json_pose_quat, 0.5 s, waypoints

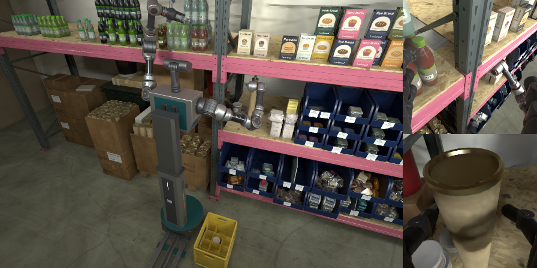R 734 -407 1404, 94 13 -33, 14 -99 0, 76, tips 0 -48 145, 23 100 131, 0 46 146, -23 99 133. L 308 43 1967, 70 -63 -34, -67 -74 0, 126, tips 0 76 145, 23 -74 147, 0 -74 147, -23 -74 147. Base. Camera -1227 -826 2171, 75 37 -55, 44 -90 0
{"right": {"position": [0.734, -0.407, 1.404], "rotation": [0.040, -0.813, -0.056, -0.579], "gripper": 0.076, "thumb": [0.000, -0.048, 0.145], "index": [0.023, 0.100, 0.131], "middle": [0.000, 0.046, 0.146], "ring": [-0.023, 0.099, 0.133]}, "left": {"position": [0.308, 0.043, 1.967], "rotation": [0.206, 0.764, -0.292, 0.537], "gripper": 0.126, "thumb": [0.000, 0.076, 0.145], "index": [0.023, -0.074, 0.147], "middle": [0.000, -0.074, 0.147], "ring": [-0.023, -0.074, 0.147]}, "base": [0.000, 0.000, 0.000]}

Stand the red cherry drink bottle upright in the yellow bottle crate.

{"right": {"position": [0.735, -0.407, 1.403], "rotation": [0.040, -0.812, -0.056, -0.579], "gripper": 0.059, "thumb": [0.000, -0.041, 0.145], "index": [0.023, 0.102, 0.129], "middle": [0.000, 0.035, 0.146], "ring": [-0.023, 0.103, 0.129]}, "left": {"position": [0.309, 0.043, 1.966]}}
